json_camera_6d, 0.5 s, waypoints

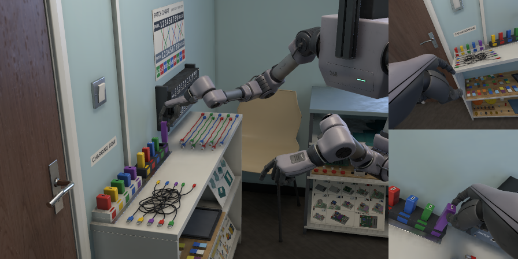R -108 -23 1986, -24 93 27, -92 -31 23, 0, tips 21 47 121, 23 79 128, 5 34 76, -11 32 67, -26 33 61. L 250 157 1412, -25 76 59, 97 20 15, 15, tips 21 -35 124, 25 -95 126, 5 -35 76, -11 -33 67, -26 -32 61. Base. Camera 785, -3 -94 -34
{"right": {"position": [-0.108, -0.023, 1.986], "rotation": [-0.298, 0.196, -0.934, -0.923, -0.309, 0.230], "gripper": 0.000, "thumb": [0.021, 0.047, 0.121], "index": [0.023, 0.079, 0.128], "middle": [0.005, 0.034, 0.076], "ring": [-0.011, 0.032, 0.067], "little": [-0.026, 0.033, 0.061]}, "left": {"position": [0.250, 0.157, 1.412], "rotation": [0.001, -0.614, 0.790, 0.968, 0.198, 0.152], "gripper": 0.015, "thumb": [0.021, -0.035, 0.124], "index": [0.025, -0.095, 0.126], "middle": [0.005, -0.035, 0.076], "ring": [-0.011, -0.033, 0.067], "little": [-0.026, -0.032, 0.061]}, "base": [0.000, 0.000, 0.000]}

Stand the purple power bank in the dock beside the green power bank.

{"right": {"position": [-0.132, -0.016, 2.002], "rotation": [-0.374, 0.149, -0.916, -0.903, -0.286, 0.322], "gripper": 0.000, "thumb": [0.025, 0.071, 0.106], "index": [0.022, 0.055, 0.123], "middle": [0.005, 0.034, 0.077], "ring": [-0.010, 0.032, 0.068], "little": [-0.026, 0.033, 0.061]}, "left": {"position": [0.250, 0.157, 1.412], "rotation": [0.001, -0.613, 0.790, 0.968, 0.198, 0.152], "gripper": 0.015, "thumb": [0.021, -0.034, 0.125], "index": [0.025, -0.095, 0.126], "middle": [0.005, -0.035, 0.076], "ring": [-0.010, -0.033, 0.068], "little": [-0.026, -0.032, 0.062]}, "base": [0.000, 0.000, 0.000]}
